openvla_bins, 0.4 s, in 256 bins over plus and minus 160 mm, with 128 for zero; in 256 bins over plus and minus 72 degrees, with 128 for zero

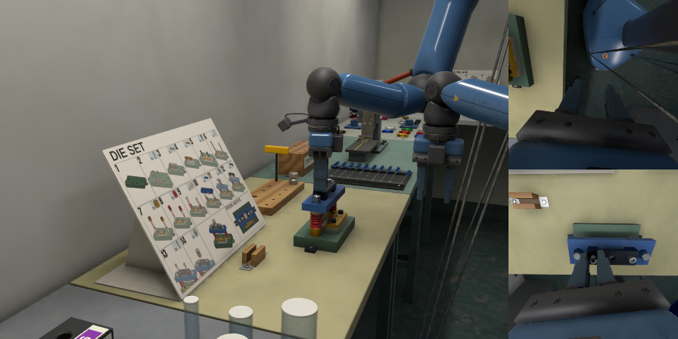R 150 33 1143, 0 97 24, 21 -24 95, 18. L 385 55 1079, 0 97 25, 92 10 -39, 44. Base. Camera 450, 0 -97 -25

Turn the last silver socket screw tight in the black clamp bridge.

128 128 128 128 177 140 0 128 128 128 128 128 128 119 128 128 128
